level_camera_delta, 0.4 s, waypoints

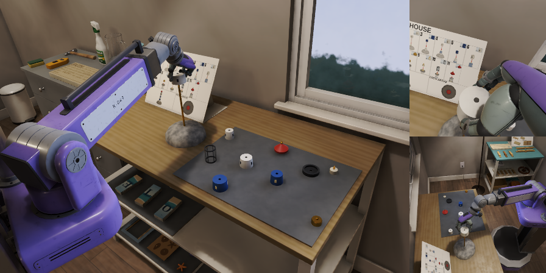R -145 477 1193, -32 89 32, 73 1 69, 50, tips 16 13 122, 24 77 123, 6 79 123, -8 28 64, -17 31 56. Camera 1565, -5 54 84, 100 9 0

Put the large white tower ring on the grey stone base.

R496508502500500500485t501516497i499490499m500493499r500500499l501500500
